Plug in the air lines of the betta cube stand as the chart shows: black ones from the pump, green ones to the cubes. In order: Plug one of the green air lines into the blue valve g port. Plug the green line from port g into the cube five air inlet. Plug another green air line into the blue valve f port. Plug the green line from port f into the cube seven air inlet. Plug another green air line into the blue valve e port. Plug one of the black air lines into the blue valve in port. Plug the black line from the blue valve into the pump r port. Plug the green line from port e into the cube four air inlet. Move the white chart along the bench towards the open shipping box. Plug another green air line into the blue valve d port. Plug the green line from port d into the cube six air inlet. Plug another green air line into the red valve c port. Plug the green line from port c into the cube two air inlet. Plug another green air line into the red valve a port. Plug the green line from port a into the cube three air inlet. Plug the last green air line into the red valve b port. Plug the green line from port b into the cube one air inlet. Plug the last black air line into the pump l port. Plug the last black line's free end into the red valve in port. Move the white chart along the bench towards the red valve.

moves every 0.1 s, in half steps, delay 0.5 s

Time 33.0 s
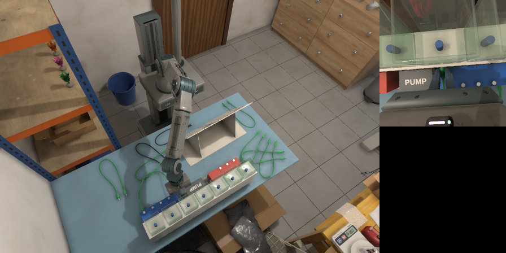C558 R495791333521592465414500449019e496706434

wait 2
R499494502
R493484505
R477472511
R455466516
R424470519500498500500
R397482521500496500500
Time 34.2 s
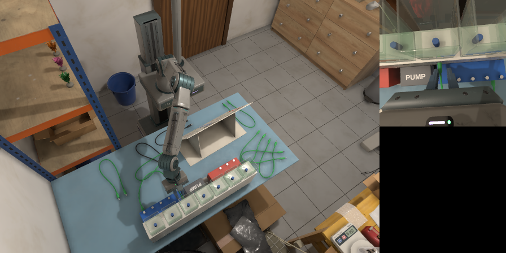C558 R488785336521591465414500448020e491699437

R374536521500496500500
R377536521
R377536521500498500500
R381540520500498500500
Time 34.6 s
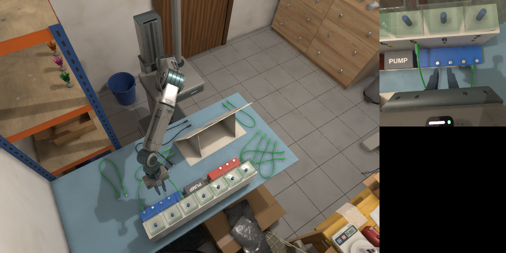C558 R464787340521591466416500446020e478698435

R404546516500498500500
R430550511500498500500
R462544506
R483534503
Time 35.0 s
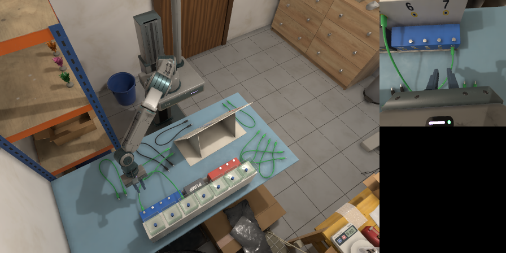C558 R437794345523591466417500444020e462702432

R497518501
hold
hold
hold
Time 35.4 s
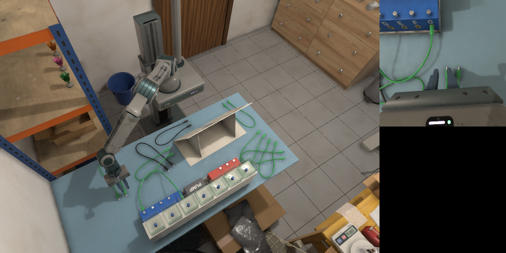C558 R419804348523591467418500443020e451710430

R498514499498506499500e504508495
R496530498496510498500
R496540498496510498500
R496538498498510499500
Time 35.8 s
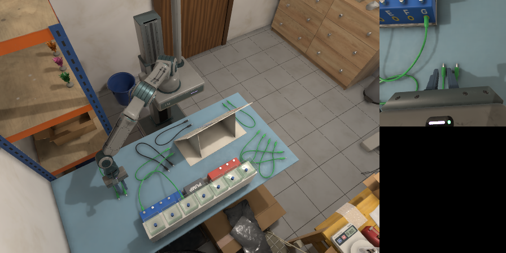C558 R418807348523591467418500443020e450711430

R497530501
R500520500
R500508500498500499500
hold
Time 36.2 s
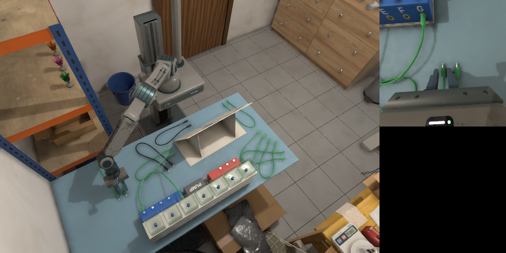C558 R417812348522590464415500447020e450714429

hold
R500504500502500501480
hold
R503502499500500500500
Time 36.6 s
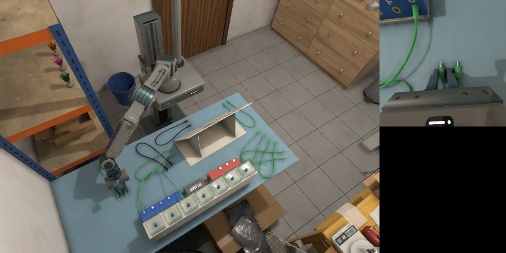C558 R417817348522590463414500450020e449716428

hold
hold
hold
R503502499
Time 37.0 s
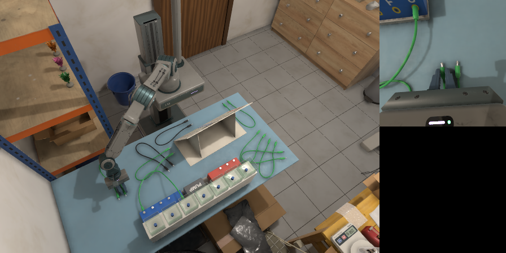C558 R417817348521590463414500450011e449716428

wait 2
R504490500
R506476501
R520456505500504500500
R539444512500510500500
R565442513500516500500
R584448510502516501500e577440519
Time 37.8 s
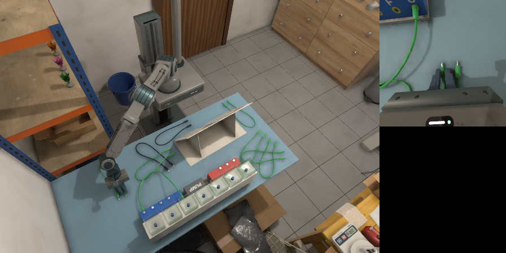C558 R417816348522590463413500450011e449715428

R593464487504508502500e576472508
R589480463504496502500e558504495
R580500445504486502500e538534481
R567512439502484501500e524550474
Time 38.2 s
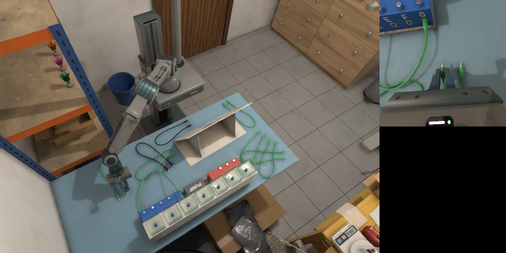C558 R423807349520590461411500454011e453708430

R550528451502486501500
R532536466
R516534481500496500500
R509526491
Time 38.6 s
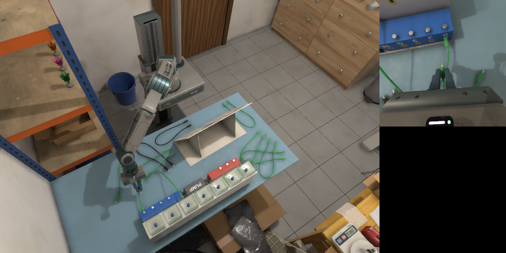C558 R443801343518591463411500455011e470703431

R504514497
hold
hold
hold
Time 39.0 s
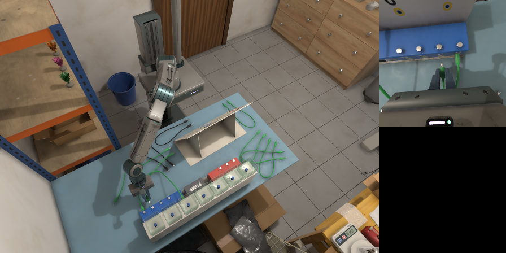C558 R451807335520592465414500450011e471712427

hold
R504500495
R507500490
R511500487
R511500486
R510500483
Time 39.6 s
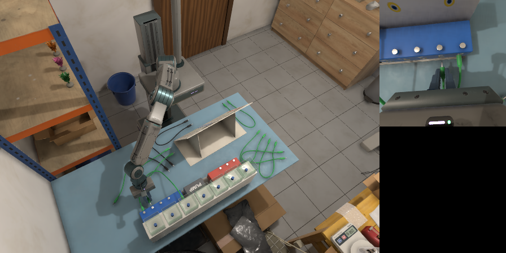C558 R451809335520592465414500449011e471715426

R510500485
R512500484
R513500482
R510500483
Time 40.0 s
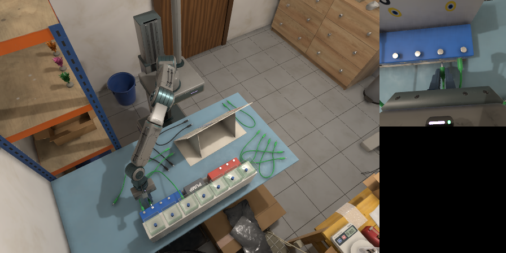C558 R453809332520592465414500449011e472717426

R510500483
R509500486496500498500
R503500493
R501500498
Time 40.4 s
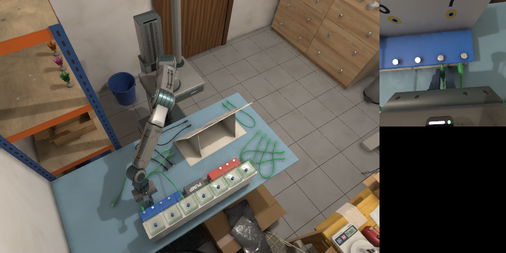C558 R454809330520592466414500449011e472720425

R501500503
hold
R499500502
hold
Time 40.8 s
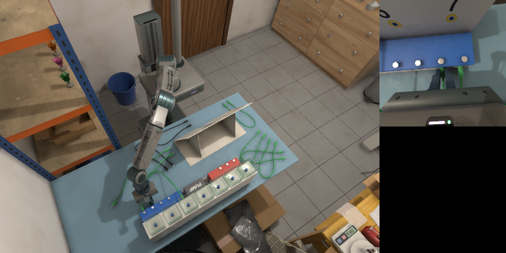C558 R455809329520592466414500449011e472720424

hold
R499500502500500500510
R499500502500500500509
hold
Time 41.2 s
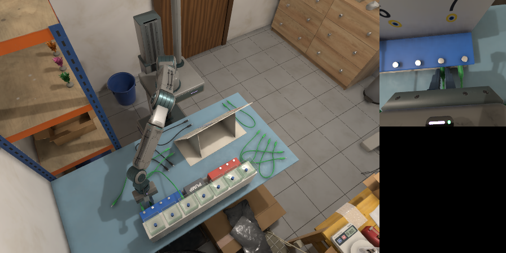C558 R455809329520592465414500449011e472719425

hold
hold
hold
hold
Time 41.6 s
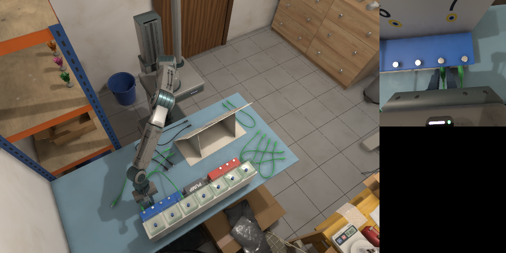C558 R455809329520592465414500449020e471719425

hold
R498492504
R495480506
R483458507500508500500
R469438509500516500500
R449420509500528500500e507454519
R433414505500542500500
R420436501498554499500
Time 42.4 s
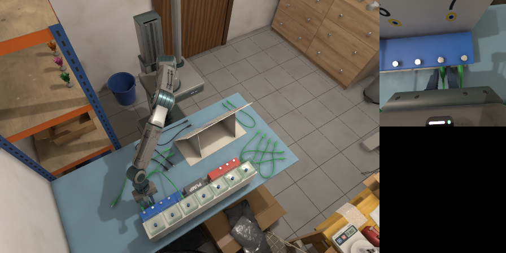C558 R454808330520592465414500449020e471718425

R411468501495562497500
R404506500492568498500
R402530501490574502500
R403546504490576502500
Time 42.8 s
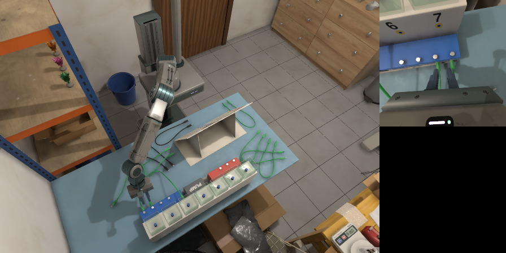C558 R446794332515591462407500463020e472709429

R407548504489572504500e520562476
R420554504491560505500
R444556502494544504500
R468550502496526503500
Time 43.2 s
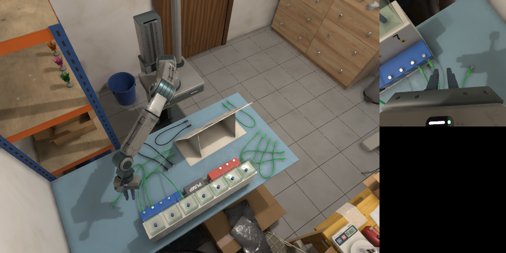C558 R427790332497590456400500509020e472709428

R486536502499512502500
R498520499
hold
hold
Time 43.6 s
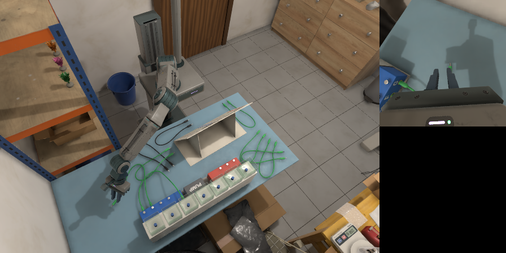C558 R409800333473586457416500554020e475722424

hold
R499512502494492504500
R495528502489486508500
R494538504487486509500
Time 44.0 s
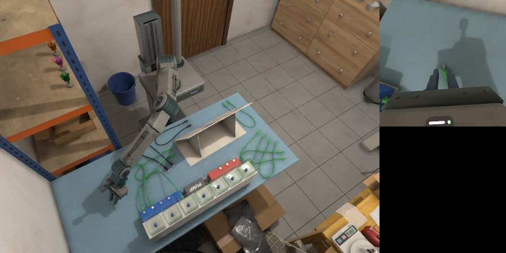C558 R406807333469586459421500561020e475727423

R495538502490488506500
R497528501494492504500
R498520499
hold
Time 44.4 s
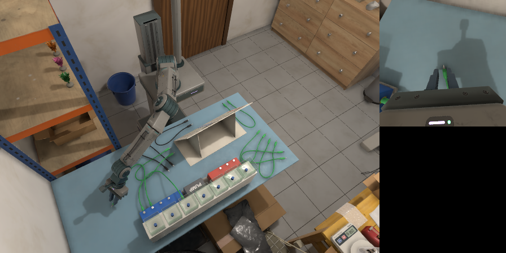C558 R406809333469584456418500558020e474725423

hold
R500504500
hold
R500504500501500498480
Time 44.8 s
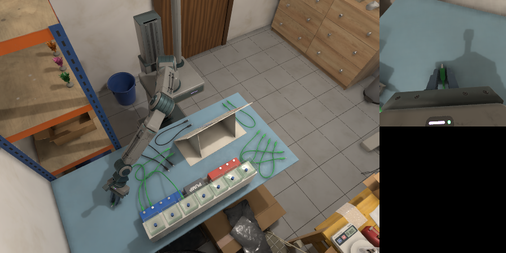C558 R405816333469580448414500551020e469724423

hold
R503502499500500500500
hold
hold
R503502499
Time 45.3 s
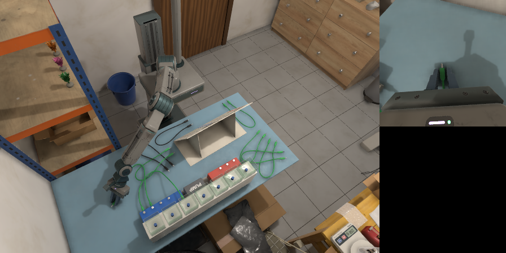C558 R405816334469580448414500552012e469724423

hold
hold
R501492498
R503478499
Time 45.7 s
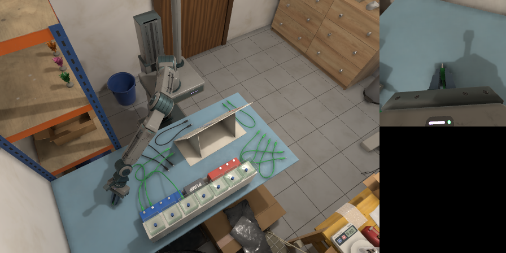C558 R405816333469580448414500552011e469724423

R507452499500496500500
R515430496500490500500e511454514
R525412494500480500500e508440520
R537404493500472500500e503432526
R548408492500466500500e495432529
R557420488500460500500e488440530
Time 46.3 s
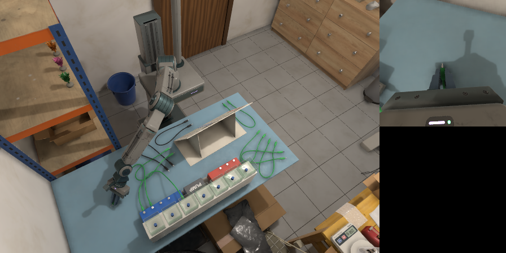C558 R406813333469580448414500551011e470721424

R569446487500452500500
R576468486500444500500
R585486485501438498500
R589496485503436499500
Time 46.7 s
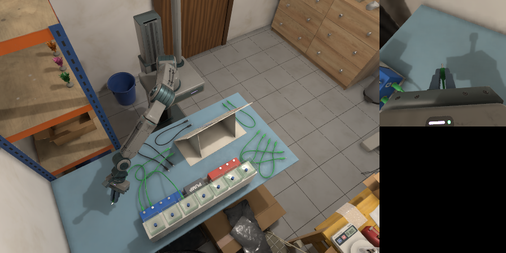C558 R412795332478580444407500537011e471707429

R591508486504438500500
R589516485508442502500
R578520480509454504500
R567522472507468503500
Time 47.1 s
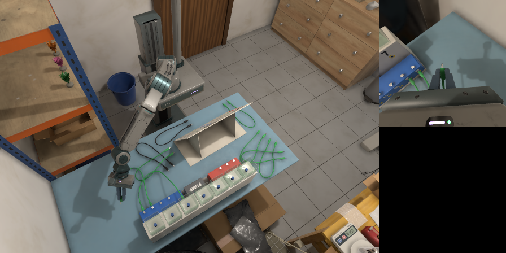C558 R427785329499580440400499501011e466700433

R550520464504484502500
R536516462502494501500
R522510468
R514506480
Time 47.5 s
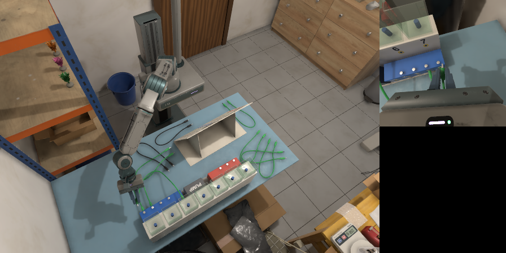C558 R445786326523582449409500458011e464706430

R505502489
hold
R500500500
hold
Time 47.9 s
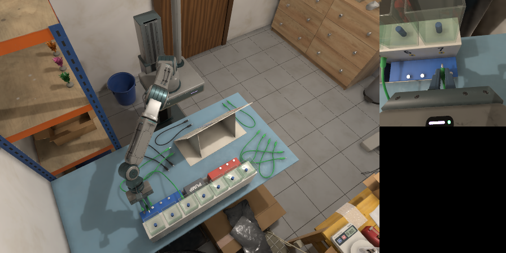C558 R455790318528584454414500448011e465717425

hold
hold
R503498495
R505498489
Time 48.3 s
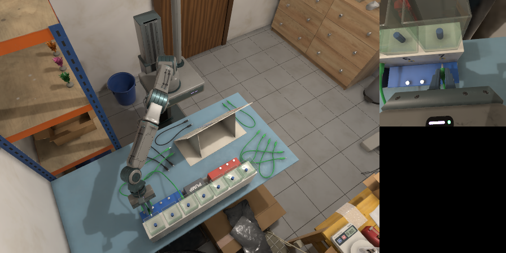C558 R456791316527584454414500449011e465719425

R507500486
R510502485
R510500485
R507500486
R510498483
